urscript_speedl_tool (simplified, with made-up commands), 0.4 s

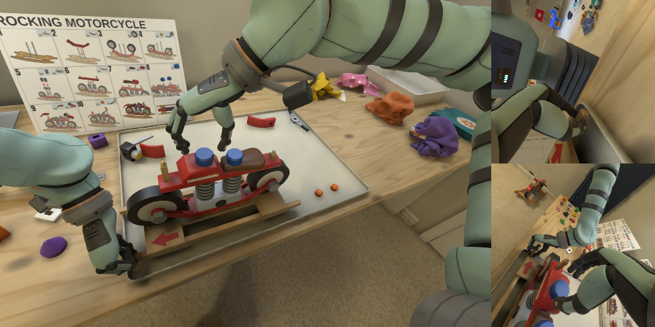R -36 221 235, 1 100 -2, -99 1 -11, 42, tips 12 12 104, 20 66 105, 5 67 105. L -154 420 126, 31 94 14, -39 0 92, 1, tips 14 -29 104, 14 -48 105, 5 -38 53. Base. Head -25 31. Camera 452, 10 73 68, 99 -13 0

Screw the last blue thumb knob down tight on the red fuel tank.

right: speedl(in_tool([0.001, -0.001, -0.058, 0.00, 0.00, 0.00]), a=5)
right: rq_move(121)
right: set_thumb([0.000, 0.000, 0.000])
right: set_index([0.000, 0.000, 0.000])
right: set_middle([0.000, 0.000, 0.000])
left: speedl(in_tool([0.000, 0.000, 0.000, 0.00, 0.00, 0.00]), a=5)
left: rq_move(254)
left: set_thumb([0.000, 0.000, 0.000])
left: set_index([0.000, 0.000, 0.000])
left: set_middle([0.000, 0.000, 0.000])
set_base([0.000, 0.000, 0.000])
set_head([0.00, 0.00])
